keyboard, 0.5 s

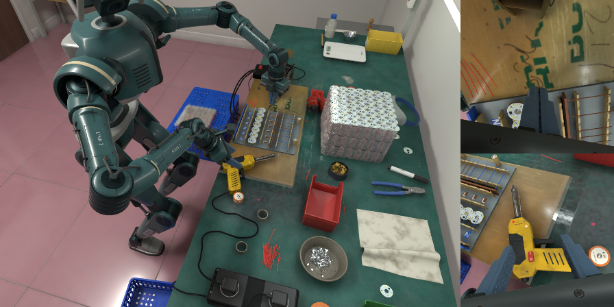R 23 767 693, 60 78 20, 31 1 -95, 62. L 190 823 1069, 1 100 0, 78 0 -62, 0. Base. Camera 868, 1 73 68, 100 -1 0

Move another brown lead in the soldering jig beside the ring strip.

L> d32 r4 s25 e25 z3
